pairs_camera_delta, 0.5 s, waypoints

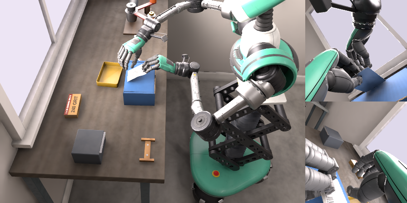R -109 -165 1357, -29 84 46, -60 22 -77, 30, tips 15 24 125, 21 70 125, 4 69 125, -13 70 121, -27 72 109. L -33 -159 1364, -89 31 34, 46 62 63, 0, tips 15 -43 124, 21 -54 125, 4 -54 125, -12 -51 121, -28 -52 109. Base. Camera 1905, 1 -66 -75

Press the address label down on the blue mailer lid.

R: position x=+8 y=+29 z=+12 rotation rx=+0.0 ry=+0.0 rz=+0.1 grip=-1 thumb thumb_x=+0 thumb_y=+0 thumb_z=+0 index index_x=+0 index_y=+0 index_z=+0 middle middle_x=+0 middle_y=+0 middle_z=+0 ring ring_x=+0 ring_y=+0 ring_z=+0 little little_x=+0 little_y=+0 little_z=+0 | L: position x=+13 y=+20 z=+22 rotation rx=+0.0 ry=+0.1 rz=-0.1 thumb thumb_x=+0 thumb_y=-7 thumb_z=-2 index index_x=-1 index_y=+7 index_z=-2 middle middle_x=+0 middle_y=+4 middle_z=-2 ring ring_x=-1 ring_y=+0 ring_z=+0 little little_x=+0 little_y=+0 little_z=+0 | base forward=+0 left=+0 turn_left=+0.0
